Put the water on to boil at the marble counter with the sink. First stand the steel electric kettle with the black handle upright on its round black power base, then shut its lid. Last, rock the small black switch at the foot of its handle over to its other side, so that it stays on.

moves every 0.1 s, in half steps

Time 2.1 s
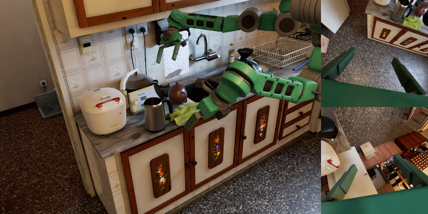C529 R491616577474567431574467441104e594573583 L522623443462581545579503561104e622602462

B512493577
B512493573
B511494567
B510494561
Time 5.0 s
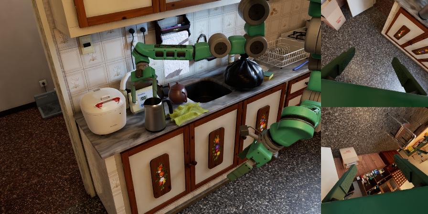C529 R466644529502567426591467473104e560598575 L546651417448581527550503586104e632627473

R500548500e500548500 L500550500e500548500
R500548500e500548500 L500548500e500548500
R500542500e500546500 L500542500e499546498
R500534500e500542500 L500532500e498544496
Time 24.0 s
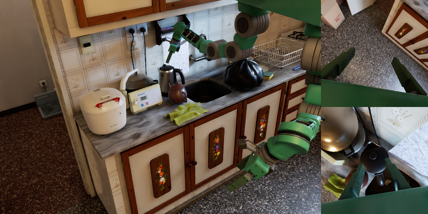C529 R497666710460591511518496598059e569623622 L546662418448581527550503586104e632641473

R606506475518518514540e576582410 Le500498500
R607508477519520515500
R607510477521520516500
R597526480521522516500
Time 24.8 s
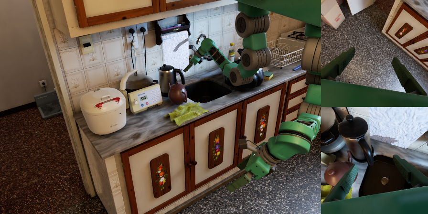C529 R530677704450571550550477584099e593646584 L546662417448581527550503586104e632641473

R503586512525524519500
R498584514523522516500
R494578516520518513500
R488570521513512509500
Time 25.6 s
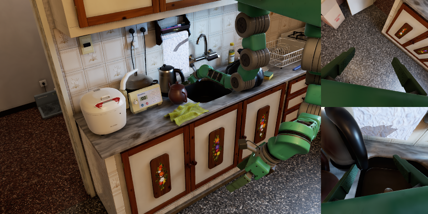C529 R527705712452553570567471568099e593651583 L546662417448581527550503586104e632641473

R480524527
R482514527
R486512522500500500500
R493512512
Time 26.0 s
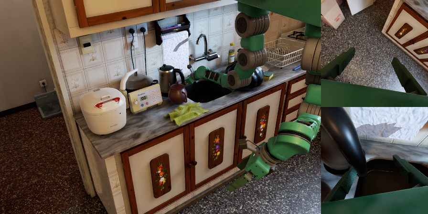C529 R523709717452553570567471568099e590650589 L546662418448581527550503586104e632641473

R496514506
R500516500
R500512500
R500514500
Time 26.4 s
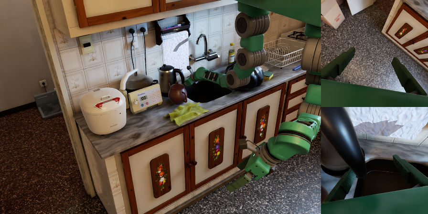C529 R523711718452553570567471568099e589650591 L546662417448581527550503586104e632641473

R500518500
R502520499
R502518499
hold
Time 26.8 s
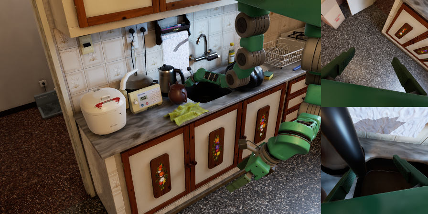C529 R522713718452553570567471568099e589651591 L546662417448581527550503586104e632641473

hold
R502500499
R505490496
R508478489
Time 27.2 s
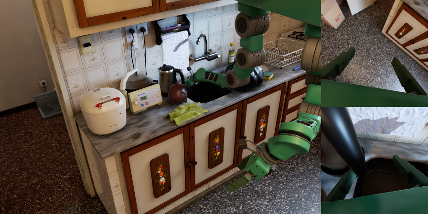C529 R523712718452553570567471568099e589651591 L546662418448581527550503586104e632641473

R512468483
R525466468
R536468454
R536456451
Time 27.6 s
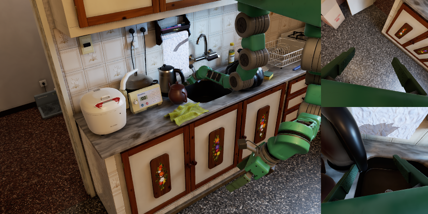C529 R527706712452553570567471568099e593651582 L546662418448581527550503586104e632641473

R531438463
R524420480
R522416485
R522416485
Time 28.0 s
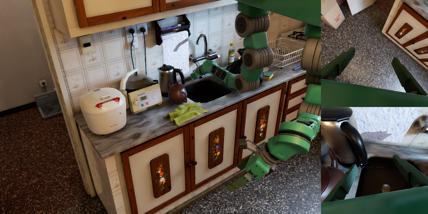C529 R533692706452553570567471568099e597650573 L546662418448581527550503586104e632641473

R521418483
R520424486
R518428487
R514446491
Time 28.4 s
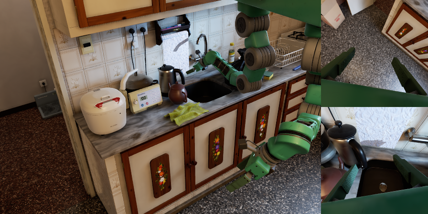C529 R537676703452553570567471568099e598648569 L546662417448581527550503586104e632641473

R508464494
R503484496
hold
hold
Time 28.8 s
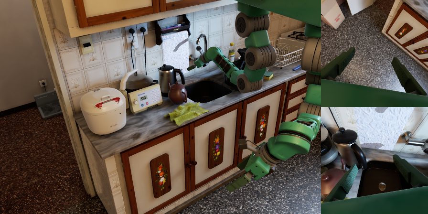C529 R538671702452553570567471568099e598648568 L546662417448581527550503586104e632641473

hold
hold
hold
hold
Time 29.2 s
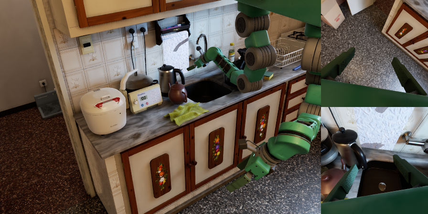C529 R538672702452553570567471568099e598648568 L546662417448581527550503586104e632641473

hold
hold
hold
hold
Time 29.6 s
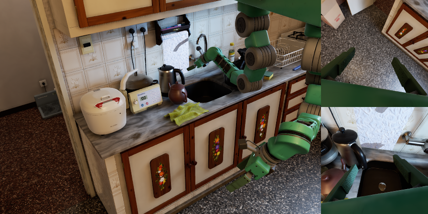C529 R538672702452553570567471568099e598648568 L546662417448581527550503586104e632641473

done
